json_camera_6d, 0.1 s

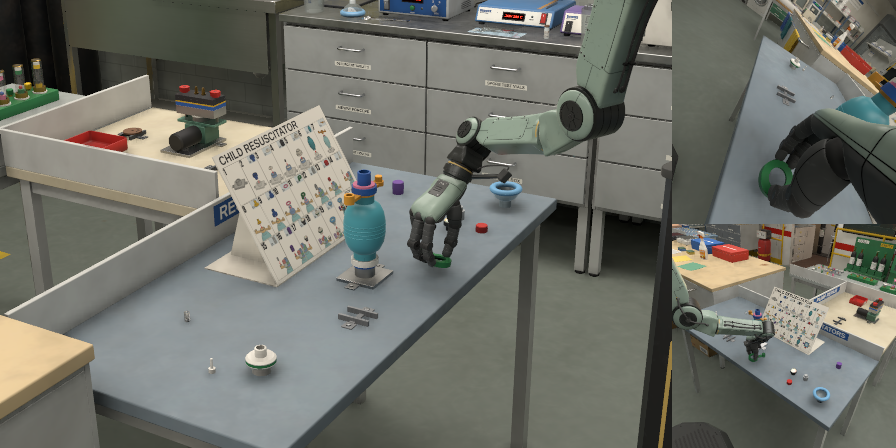R 216 63 2278, 2 92 39, -80 25 -55, 34, tips 18 29 148, 30 82 150, 8 82 149, -13 49 70. Base. Camera 994, -2 -92 -39
{"arm": {"position": [0.216, 0.063, 2.278], "rotation": [0.600, 0.303, -0.740, -0.800, 0.248, -0.546], "gripper": 0.034, "thumb": [0.018, 0.029, 0.148], "index": [0.030, 0.082, 0.150], "middle": [0.008, 0.082, 0.149], "ring": [-0.013, 0.049, 0.070]}, "base": [0.000, 0.000, 0.000]}

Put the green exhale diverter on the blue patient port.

{"arm": {"position": [0.213, 0.031, 2.263], "rotation": [0.440, 0.344, -0.830, -0.898, 0.187, -0.398], "gripper": 0.018, "thumb": [0.021, 0.050, 0.143], "index": [0.029, 0.070, 0.147], "middle": [0.008, 0.072, 0.146], "ring": [-0.013, 0.050, 0.069]}, "base": [0.000, 0.000, 0.000]}
